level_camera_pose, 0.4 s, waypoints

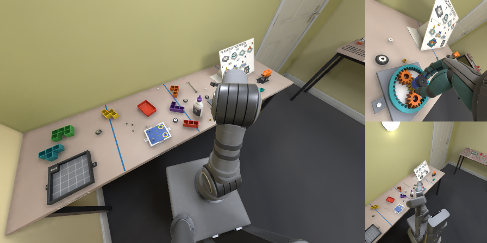R 254 517 538, -1 100 -2, 56 2 83, 32, tips 12 17 105, 20 61 106, 5 62 106. Base. Camera 587, 0 82 57, 100 0 0
R563629385499600498556502583032t500500500i500500500m500500500 B500500500

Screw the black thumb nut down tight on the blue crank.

R564628385500600500482500598032m500501500
